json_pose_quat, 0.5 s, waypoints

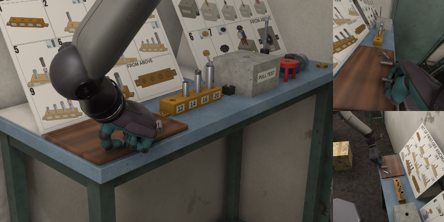R 535 -8 3, 36 -22 -91, -51 -86 0, 1, tips 18 35 106, 19 56 108, 7 44 70, -10 40 62, -21 39 56. Camera 87 649 364, 45 -82 -34, -88 -48 0
{"arm": {"position": [0.535, -0.008, 0.003], "rotation": [0.057, 0.942, -0.257, 0.208], "gripper": 0.001, "thumb": [0.018, 0.035, 0.106], "index": [0.019, 0.056, 0.108], "middle": [0.007, 0.044, 0.070], "ring": [-0.010, 0.040, 0.062], "little": [-0.021, 0.039, 0.056]}}

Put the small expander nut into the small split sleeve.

{"arm": {"position": [0.534, -0.043, 0.032], "rotation": [0.009, 0.974, -0.181, 0.133], "thumb": [0.018, 0.035, 0.105], "index": [0.019, 0.054, 0.107], "middle": [0.007, 0.044, 0.067], "ring": [-0.010, 0.041, 0.060], "little": [-0.021, 0.040, 0.054]}}
